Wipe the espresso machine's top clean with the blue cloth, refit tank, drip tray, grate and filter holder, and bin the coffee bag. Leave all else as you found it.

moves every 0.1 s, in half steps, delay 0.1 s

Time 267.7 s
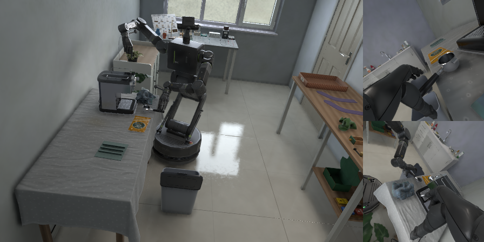C532 R406696817499600501549501413069t515488623i515601625m506543574r490540566l479539559e415653909 L480777738484589458506544590096t515512623i521395624m504394625r488394622l472397603e555723742

L501510496500494500500t500493501i500507501m500508500r500508500l500504502
L500524494500488500500t500488501i500512501m500512500r500512500l501508504
L499536491499482502500t500485501i500514500m500512500r500512500
L499538489499478502500t500486500i500512500m500512500r500512500l500506503e474526525
L499536489500484500500t500487500i500512500m500512500r500512500l500507503e476520519
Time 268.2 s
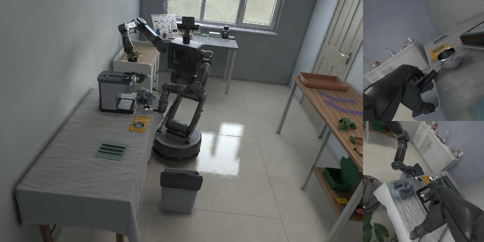C532 R406696817499600501549502413069t515488623i515601625m506543574r490540566l479539559e415653909 L480783737488589456495544590070t515496624i521411625m504409625r488410622l472404607e551728746

L498530489500490500500t500493500i500506500m500511500r500510500l500509502
L499526489t500494500i500505500m500505500r500505500l500511501
L500520487t500498500i500501500m499500500r500503500l500506500
L501514492t500487499i500507500m500502500l500504500
Lt500499500i500502500m500502500r500501500l500501500
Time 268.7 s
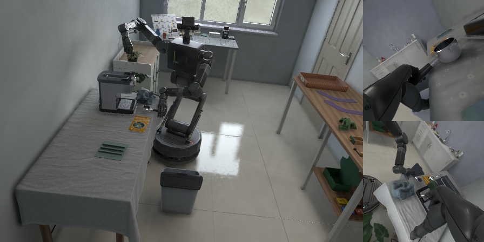C532 R406696817499600501549502413069t515488623i515601625m506543574r490540566l479539559e415653909 L479790734490589455491544589050t515485624i521420625m504418625r488420622l472417609e550731749

Lt500491499i500506499m500505499
Lt500505500i500498500m500501500
Li500498500
Li500510501m500511501r500512500l500512500
Li501513500m499512500r498513500l499517500
